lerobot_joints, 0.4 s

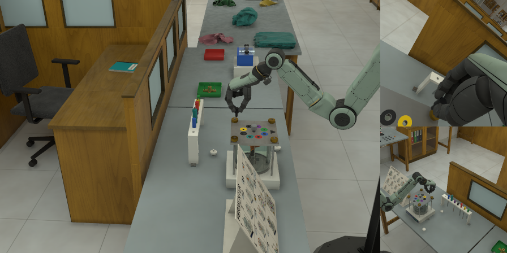R joints 44 18 114 4 -90 -5, 520 -376 295, 6 -5 -100, 79 -61 8, 8, tips 20 42 149, 30 69 149, 9 69 150, -13 52 68. Torso joints 757. Base. Camera 1325 1107 1151, -32 -81 -49, -92 39 -3
{"j1.pos": 43.8, "j2.pos": 17.6, "j3.pos": 114.1, "j4.pos": 3.8, "j5.pos": -90.4, "j6.pos": -4.6, "grip.pos": 7, "thumb_x.pos": 20.3, "thumb_y.pos": 41.9, "thumb_z.pos": 148.6, "index_x.pos": 30.5, "index_y.pos": 69.0, "index_z.pos": 149.5, "middle_x.pos": 8.5, "middle_y.pos": 69.1, "middle_z.pos": 150.2, "ring_x.pos": -13.4, "ring_y.pos": 51.9, "ring_z.pos": 67.8, "t1.pos": 757.5, "forward.pos": 0.0, "left.pos": 0.0, "turn_left.pos": 0.0}

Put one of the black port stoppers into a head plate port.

{"j1.pos": 44.3, "j2.pos": 10.1, "j3.pos": 121.1, "j4.pos": 4.3, "j5.pos": -90.7, "j6.pos": -5.1, "grip.pos": 0, "thumb_x.pos": 20.2, "thumb_y.pos": 57.5, "thumb_z.pos": 143.8, "index_x.pos": 29.3, "index_y.pos": 63.1, "index_z.pos": 147.5, "middle_x.pos": 7.9, "middle_y.pos": 60.2, "middle_z.pos": 146.2, "ring_x.pos": -13.4, "ring_y.pos": 52.0, "ring_z.pos": 67.8, "t1.pos": 757.5, "forward.pos": 0.0, "left.pos": 0.0, "turn_left.pos": 0.0}
